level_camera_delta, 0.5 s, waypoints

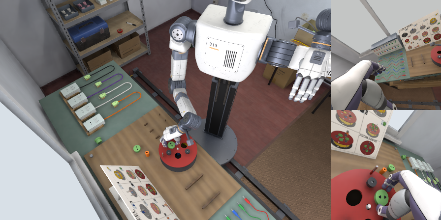R -42 1074 545, -2 100 0, -100 -2 -6, 41, tips 16 19 124, 24 74 126, 7 74 126, -10 42 56, -22 42 51. L 422 609 523, 0 100 0, 46 0 89, 96, tips 15 12 123, 21 -106 124, 4 -106 125, -13 -107 122, -28 -104 102. Base. Camera 1177, -5 81 58, 100 7 0

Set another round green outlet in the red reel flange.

R407489504500514499513t500494500i500507500m500507500r500498506l501498507 L499500500 B501500500
